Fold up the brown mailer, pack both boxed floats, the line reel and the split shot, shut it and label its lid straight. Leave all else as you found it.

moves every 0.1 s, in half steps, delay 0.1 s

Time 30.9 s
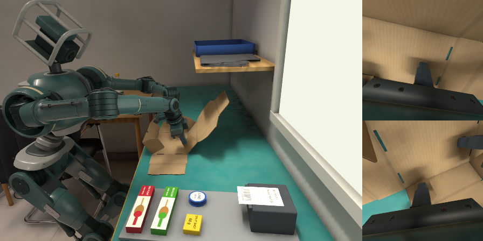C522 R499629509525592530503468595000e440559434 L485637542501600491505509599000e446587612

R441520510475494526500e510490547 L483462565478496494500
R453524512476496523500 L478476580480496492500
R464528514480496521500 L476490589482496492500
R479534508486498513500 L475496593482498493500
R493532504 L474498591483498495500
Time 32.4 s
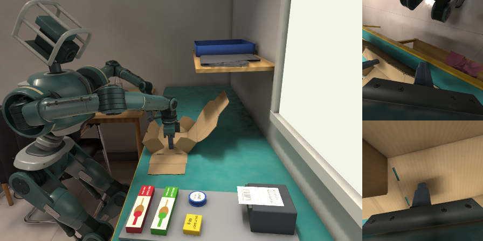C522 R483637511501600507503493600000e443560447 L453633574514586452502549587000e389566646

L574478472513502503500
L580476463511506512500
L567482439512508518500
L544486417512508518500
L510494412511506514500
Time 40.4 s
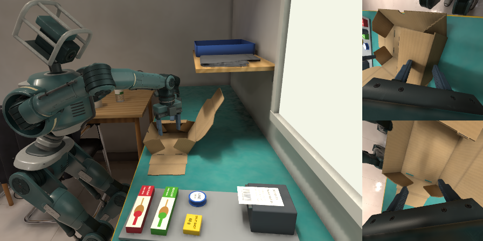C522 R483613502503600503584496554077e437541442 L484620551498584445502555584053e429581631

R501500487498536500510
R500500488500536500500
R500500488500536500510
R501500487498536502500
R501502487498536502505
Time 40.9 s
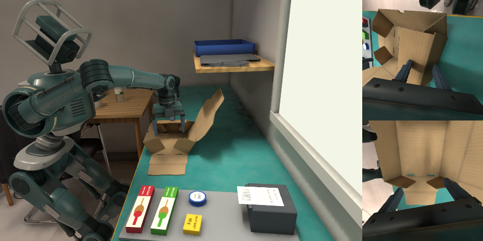C522 R484613498502600501598498518105e436538441 L484620551498584445502555584053e429581631

R500502490500530500500
R500500492500522500500
R499500496
hold
R500500500500500500500
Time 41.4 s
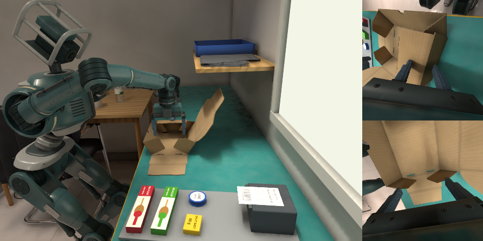C522 R483613496501600500600499498110e435537441 L484620551498584445502555584053e429581631

hold
R500502500
R500514498
R497526496500500500490
R497528496
R497524496500502500479
R497516496
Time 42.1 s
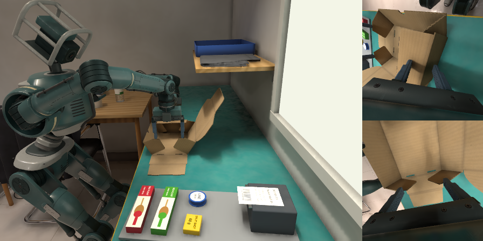C522 R483616495502600500600499498102e436539440 L484620551498584445502555584053e429581631

R496516499498500500480
R496516501
R498516500500498500480
R498518500
R498518500500500500480
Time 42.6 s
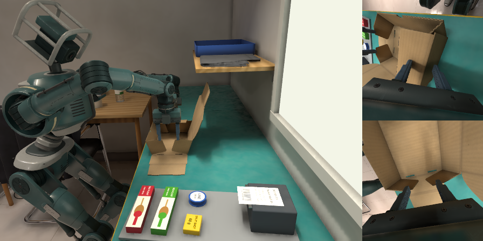C522 R483618495502600500600498497066e436539440 L484620551498584445502555583053e429581631

R496520501
R496520501500500502480
R496522501
R498522500499500504500e504506507
R498518498
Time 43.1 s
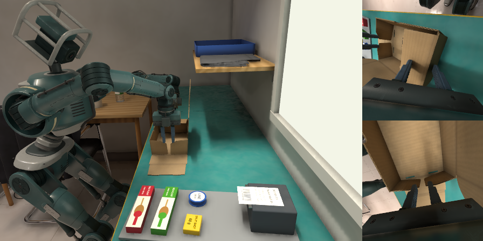C522 R482621495502600500600498497026e436541440 L485621551498584445502555584052e429581631

hold
hold
L500508498511496494500
L499512494523492485497
L498514492527492482500
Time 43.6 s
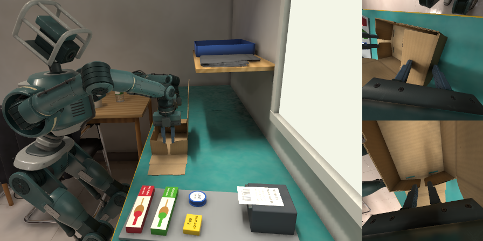C522 R482622495501600500600499497025e436540441 L484621551501585448502552585052e429581631

L499516494527492482497
L499520494525492483500
L499524494525494483500
L501526494525496483497
L501528496525496481494
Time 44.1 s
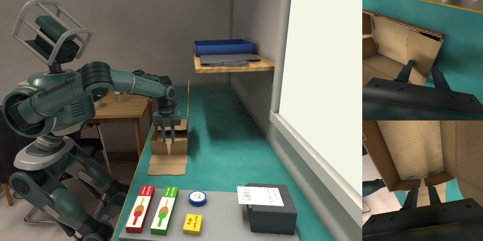C522 R482622495501600500600499497025e436540441 L484624550518593469502531595048e432580628

L501530496522496479500
L499534496520498479494e514508487
L500538500518500478500e511508485
L500536500516500478494
L499528506510500488500
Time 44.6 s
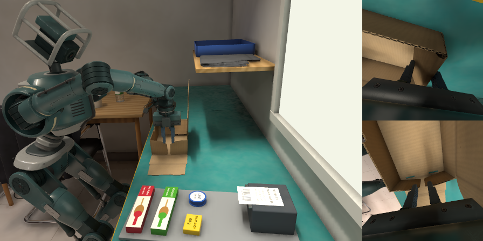C522 R482622495501600500600499497025e436540441 L484630551541591494503505600039e436581625

L500516508502500498494
L501506514
L501502516500500502494
R498516500 L502500518
L501498516502500502494
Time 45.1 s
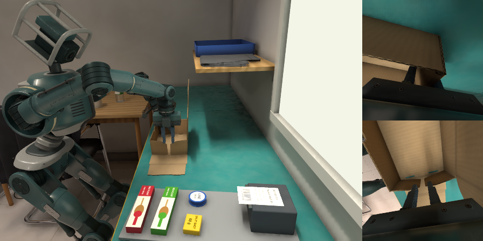C522 R482622495501600500600499497025e436540441 L484633553546589498503501600027e435582626

L502496510
L502498508502498502494
hold
R498514500 L503500504502500500494
hold
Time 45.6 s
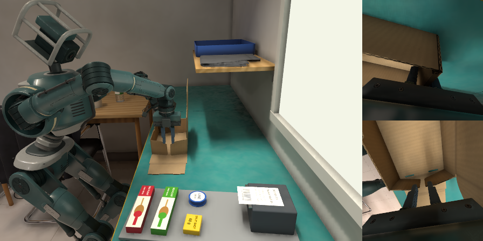C522 R482622495501600500600499497026e437540441 L484632555546589498503501600020e434581627

L502502502502500502494
hold
L502502500502500500494
hold
hold
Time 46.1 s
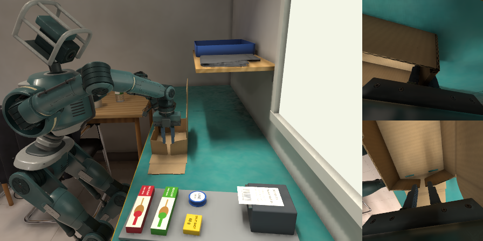C522 R482622495501600500600499497026e437540441 L484632556545589498502501600014e434581627

L502502498500500500495
L502502498500500500493
L502498498500500500494
L501496494500500500495
L501496494
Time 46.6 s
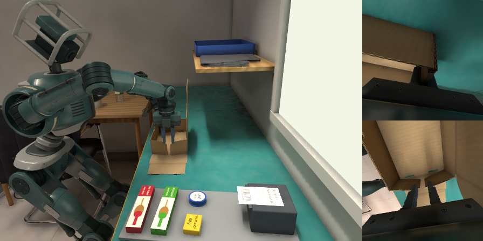C522 R482622495501600500600499497026e437540441 L484632556546589499502500600009e434581627

hold
hold
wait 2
L501510496496500501504
L501522496
L502530498
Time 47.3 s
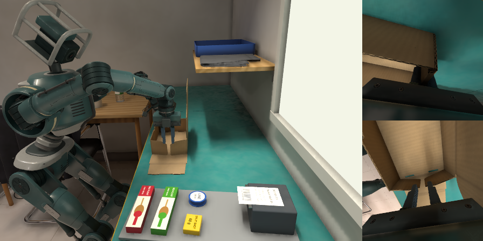C522 R482622495501600500600499497026e437540441 L484632556546589500502499600008e434581627

L502540498
L502552500
R498510500500498502500 L500556500498500502504
R499492494500492502500 L500548500
R499472486501484504497
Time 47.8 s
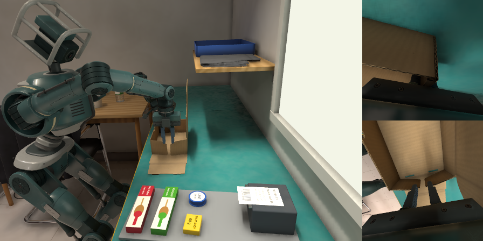C522 R482622495501600500600499497026e437540441 L484635556546589499503500600010e433583627

R501462477500474502497
R504462471500464500500
R503480467500462502500
R503494467500462502495
R503504467498462500500
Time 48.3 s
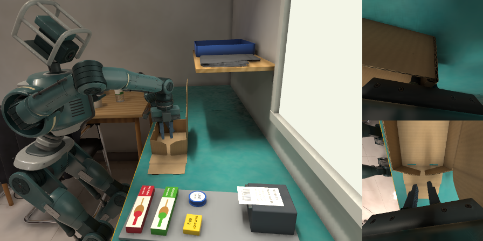C522 R481614488501600501597499523024e434538433 L484635556545589499503500600009e433583627

R503506467498462500494
R501506467500464502500
R503506467500464502496e490504473
R503506467500464502500
R503506467500462500500
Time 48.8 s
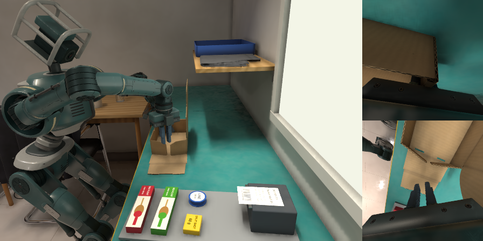C522 R481614479500600500583499555014e431540425 L484635556546589499503500600009e433583627

R503506467500462500500
R503506467498462500496
R503510467498462502500
R503514467500464502500
R503524467500464500500
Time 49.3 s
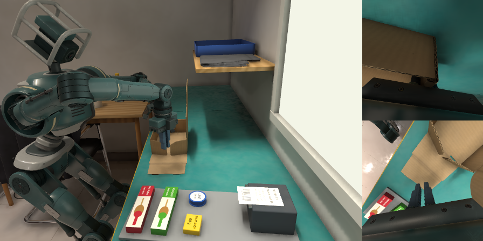C522 R481616469500600500558500582009e429543418 L484635556545589499503500600009e433583627

R501534467500462500500
R503544467498462502500
R503550467498462502497e497522484
R503552467500464500500
R502552469500464500500
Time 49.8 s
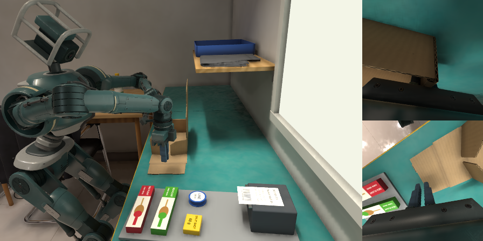C522 R481625460500600500526500597009e427549412 L484635556545589499503500600009e433583627

R503544475500470500497
R502532481500480500500
R504516489500490500500
hold
hold
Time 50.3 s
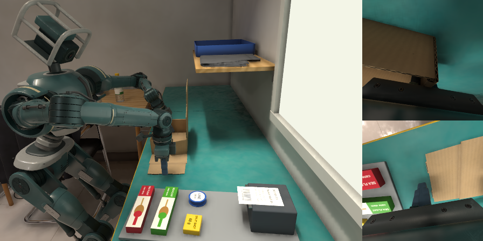C522 R481634454501600501503499600000e426555408 L484635556545589499503500600009e433583627

hold
hold
hold
R505506503
hold
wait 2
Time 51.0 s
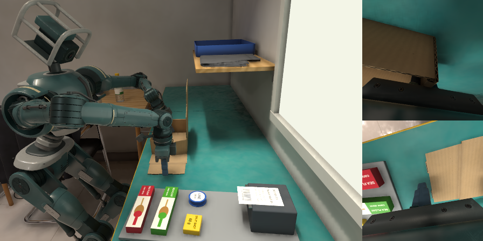C522 R481634454501600500503500600000e426555408 L484635556545589499503500600009e433583627

R505518505 L502528500
R509530512 L502514500
R508524521 L502512500
R505506523502500500500
R502496520514498499500
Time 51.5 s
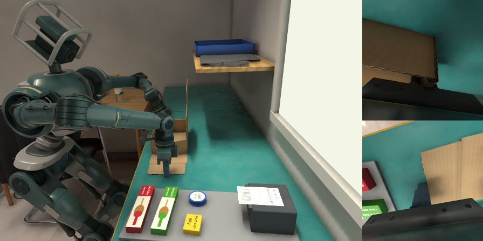C522 R482638457500600500503500600000e428557410 L484635556545589499503500600009e433583627

R501488514527498501500
R501480514535500501500
R499476516538500498500
R500476520540498498500
R499474525541498500500
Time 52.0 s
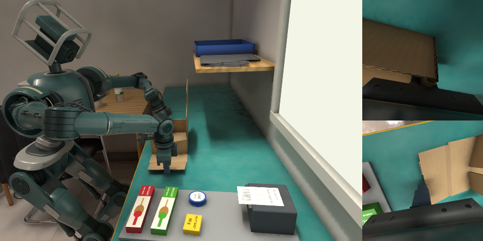C522 R482633458501597525503474597000e423560403 L484635556545589499503500600009e433583627

R500476529539498500500e479518478
R499480533535498499510
R500498547533498499508
R501518553533500499519
R503524554529500500500
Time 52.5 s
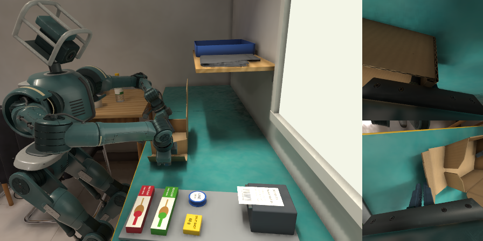C522 R482629467501584555502445584006e418566398 L484635556545589499503500600009e433583627

R503520553526498499527
R499508555522498499500
R500488537516500501524
R501476533
R501474536504500499512
